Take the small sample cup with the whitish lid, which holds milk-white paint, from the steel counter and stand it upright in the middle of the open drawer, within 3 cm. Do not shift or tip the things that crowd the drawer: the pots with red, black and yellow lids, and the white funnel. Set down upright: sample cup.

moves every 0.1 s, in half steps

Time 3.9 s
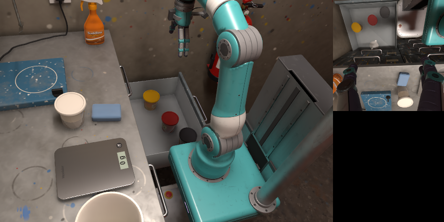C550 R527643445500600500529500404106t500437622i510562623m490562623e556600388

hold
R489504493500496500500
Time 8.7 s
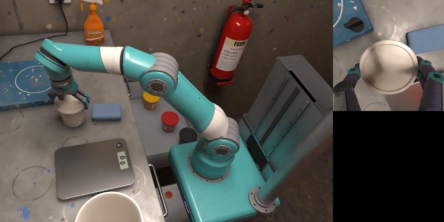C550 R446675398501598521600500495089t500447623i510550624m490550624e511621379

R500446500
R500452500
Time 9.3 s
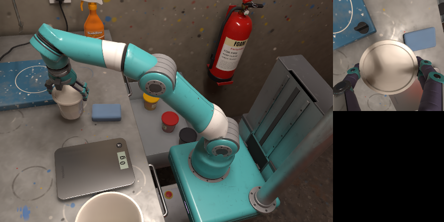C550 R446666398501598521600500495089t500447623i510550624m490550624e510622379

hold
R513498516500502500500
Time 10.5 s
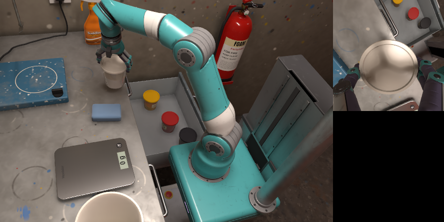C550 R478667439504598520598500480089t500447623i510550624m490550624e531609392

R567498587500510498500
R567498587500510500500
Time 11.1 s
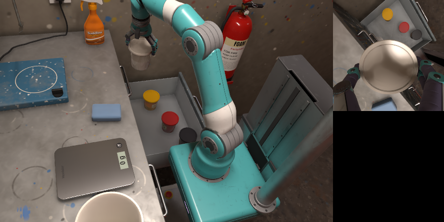C550 R499667466506598519595500470088t500447623i510550624m490550624e537610403

R564520584500510500500
R556544574502510500500
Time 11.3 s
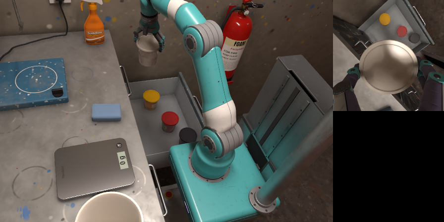C550 R506670475507598519594500467088t500447623i510550624m490550624e539613409

R547568561502510499500
R533588541502508499500
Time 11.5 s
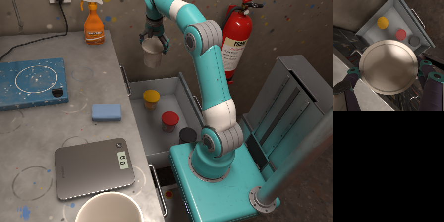C550 R511678481508598519593500463088t500447623i510550624m490550624e539615413

R519600523500506500500
R508608508500504500500
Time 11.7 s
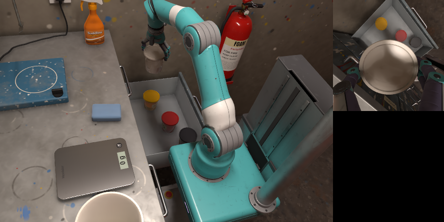C550 R512689483508598518592500461088t500447623i510550624m490550624e539617416

R501610502
R498610500
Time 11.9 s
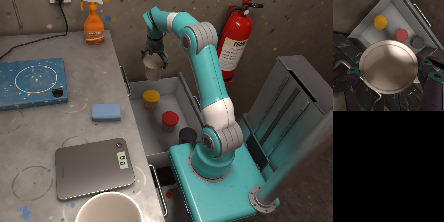C550 R512701483508598519592499461088t500447623i510550624m490550624e538620419

R499608498
R499608498
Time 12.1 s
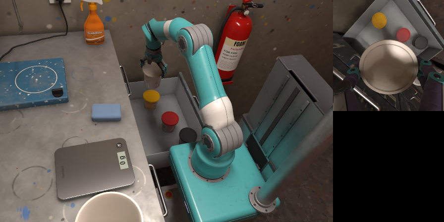C550 R512712483508598519592499461088t500447623i510550624m490550624e536624422

R500608498
R500608498
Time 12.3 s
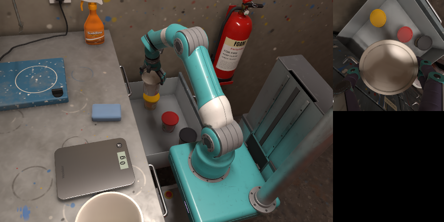C550 R512724483509598519592499461088t500447623i510550624m490549624e534629425

R500608500
R500610500
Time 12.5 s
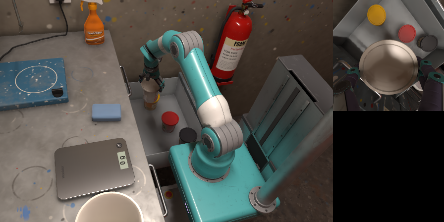C550 R512736483509598519592499461088t500447623i510550624m490549624e532635429

R500608500
R500608500
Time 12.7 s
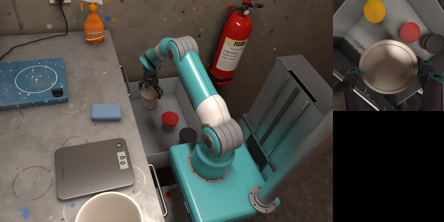C550 R512747483509598519592499461088t500447623i510550624m490549624e530643432

R500608498
R500608498
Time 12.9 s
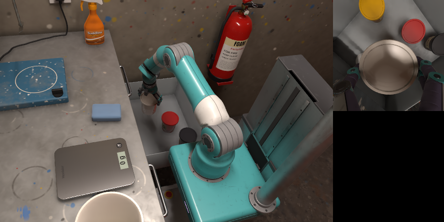C550 R512759483509598519592499461088t500447623i510550624m490549624e529651435

R500606500
R500598500
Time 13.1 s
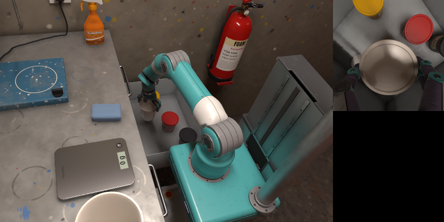C550 R512770483509598518592499461088t500447623i510550624m490549624e528661437

R500586500
R500564500
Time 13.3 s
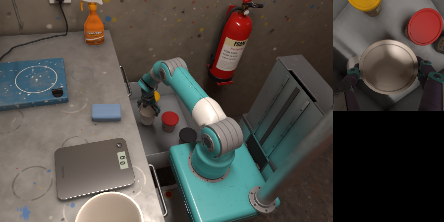C550 R512779483509598518592499461088t500447623i510550624m490549624e527670437

R500540500
R500518500
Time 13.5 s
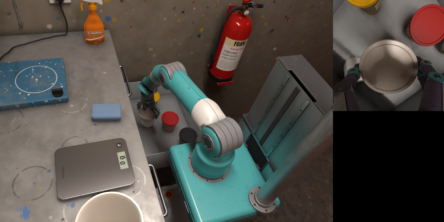C550 R512783483508598519592499461088t500447623i510550624m490549624e527674437

hold
hold
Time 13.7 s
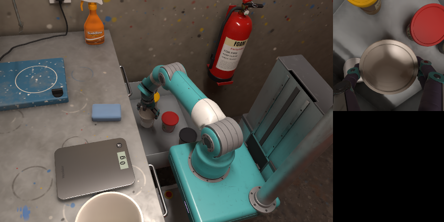C550 R512783483508598519592500461088t500447623i510550624m490549624e527675437

hold
hold
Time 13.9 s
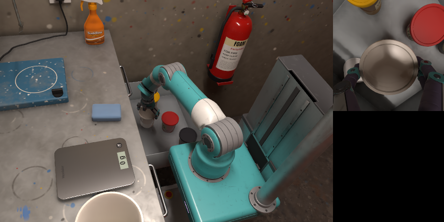C550 R512783483508598519592500461088t500447623i510550624m490549624e527675437

hold
hold
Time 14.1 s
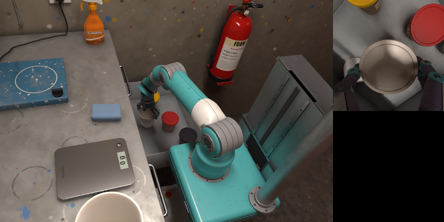C550 R512783483508598519592500461088t500447623i510550624m490549624e527675437

R500512500
R498530500
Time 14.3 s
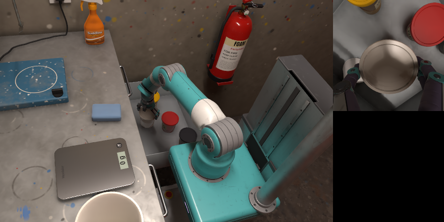C550 R512785483508598519592500461088t500447623i510550624m490549624e527676437

R498544500498500501500
R500552498
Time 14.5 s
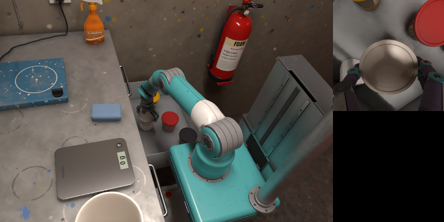C550 R512790483508598518592500461088t500447623i510550624m490549624e527681437

R500550500
R500544500500500502500
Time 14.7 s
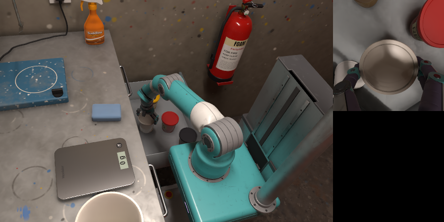C550 R512795483508598517592500461088t500447623i510550624m490549624e528687436

R500536500498500501500
R500530500
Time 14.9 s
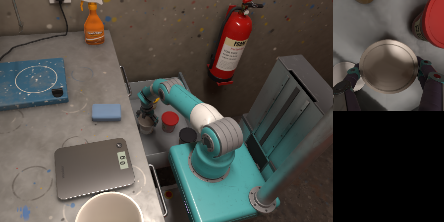C550 R512799483507598516592500461088t500447623i510550624m490549624e529693435

R500520500
R500514500
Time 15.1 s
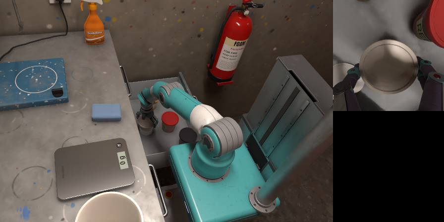C550 R512801483507598516592500461088t500447623i510550624m490549624e530696434

hold
hold
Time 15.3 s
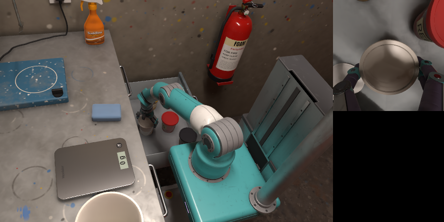C550 R512801483507598517592500461088t500448623i510550624m490550624e530697434

hold
R500504500t500510501i500491501m500491501
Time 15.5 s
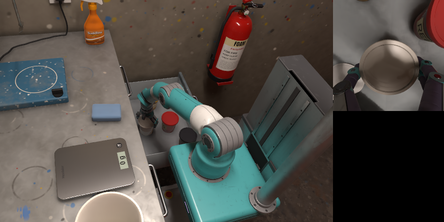C550 R512801483507598517592500461088t500448623i510550624m490550623e530697434

Rt500503501i500497501m500497501
Rt500499500i500501500m500501500
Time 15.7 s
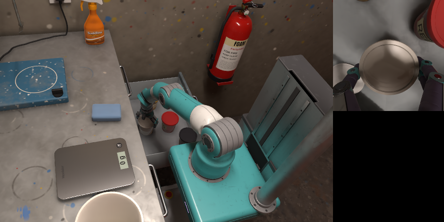C550 R512801483507598517592500461090t500447623i510551623m490551623e530697434

R500504498t500498500i500502500m500502500
Rt500497500i500503500m500503500
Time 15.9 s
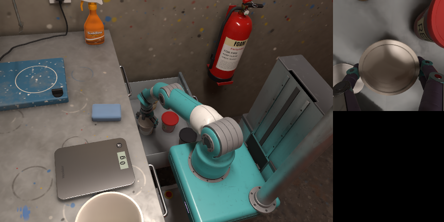C550 R512801483507598517592500461093t500445622i510552623m490552623e530698434

Rt500496500i500504500m500504500
Rt500492500i500509500m500509500
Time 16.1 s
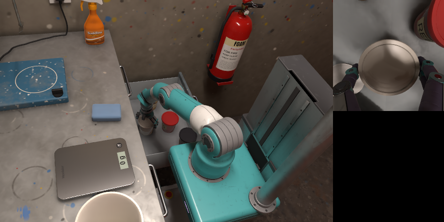C550 R512802483507598517592500461098t500443622i510555623m490555623e530698434

Rt500492500i500508500m500508500
Rt500495500m500506500
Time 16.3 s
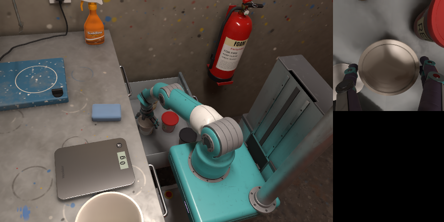C550 R512802483507598516592500461106t500436622i510562623m490561623e530698434

Ri500502500
R500498500
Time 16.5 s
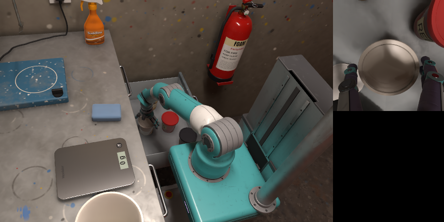C550 R512801483507598516592500461106t500436622i510563623m490563623e530698434

R500486500
R500470500
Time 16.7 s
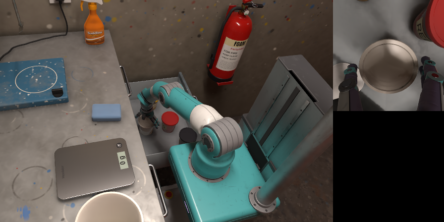C550 R512800483507598517592500461106t500436622i510563623m490563623e530696434

R500448500
R500430500
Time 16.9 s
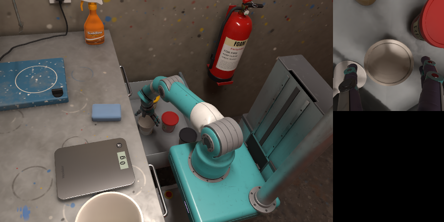C550 R512794483507598517592500461106t500436622i510563623m490563623e529690436

R500414500
R500406500
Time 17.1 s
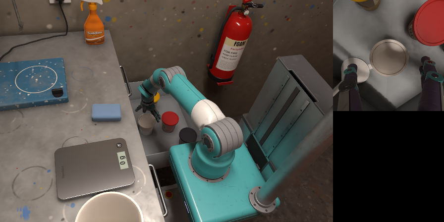C550 R512784483507598517592500461106t500436622i510563623m490563623e528679438

R500412500
R500426500
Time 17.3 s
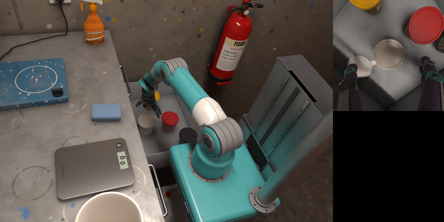C550 R512775483507598517592500461106t500436622i510563623m490563623e528670438

R500448500
R500466500
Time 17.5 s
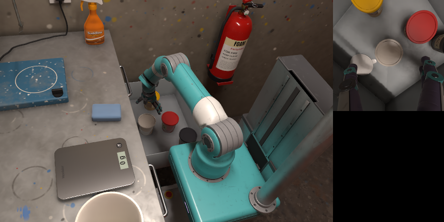C550 R512770483507598517592500461106t500436622i510563623m490563623e528664437

R500482500
hold
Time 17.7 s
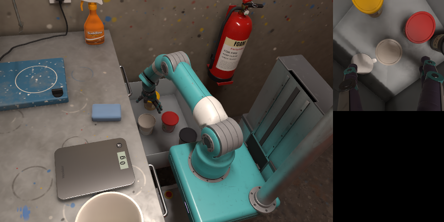C550 R512769483507598517592500461106t500436622i510563623m490563623e528662437

hold
hold
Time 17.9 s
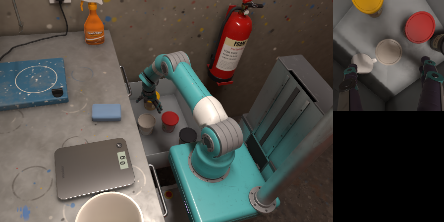C550 R512769483507598516592500461106t500436622i510563623m490563623e528662437

hold
hold
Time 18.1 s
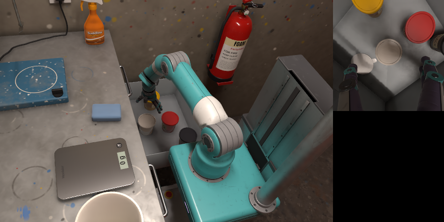C550 R512769483507598516592500461106t500436622i510563623m490563623e528662437

hold
hold
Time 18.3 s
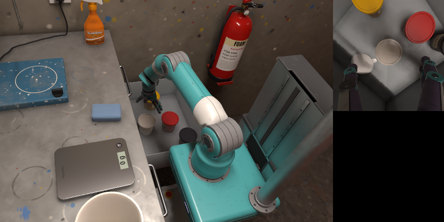C550 R512769483507598516592500461106t500436622i510563623m490563623e528662437

hold
hold
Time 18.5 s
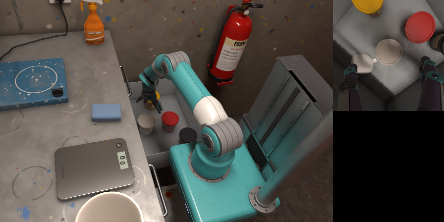C550 R512769483507598516592500461106t500436622i510563623m490563623e528662437

done
